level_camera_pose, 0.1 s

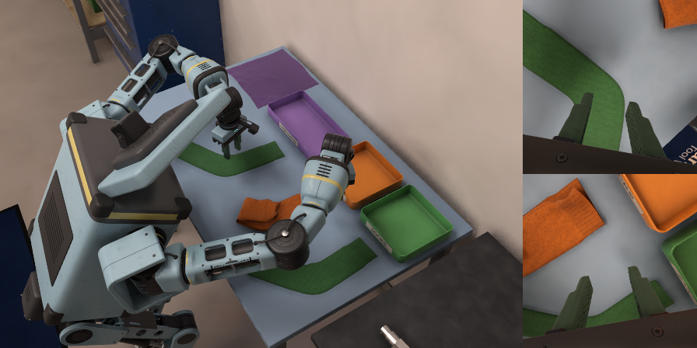R 168 1229 963, 0 100 0, 99 0 12, 44. L -129 1229 1156, 0 100 0, -64 0 -77, 40. Base. Camera 2167, -2 76 65, 100 3 0
R542807491500600500599500512044 L468807539500600500436500423040 B500500500

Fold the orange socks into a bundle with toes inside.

R540809498501600500596499527044 L461807546500600500447500415040
